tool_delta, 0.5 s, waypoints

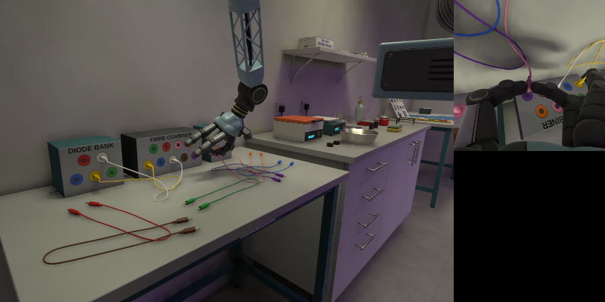R -48 256 1007, -50 86 7, -63 -31 -72, 5, tips 0 -16 158, 30 112 167, 0 12 160, -30 116 164. Camera 330, 0 24 97, 100 -2 0

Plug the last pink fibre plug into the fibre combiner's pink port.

R496586486448498531495t500510495i500498501m500485492r500494504
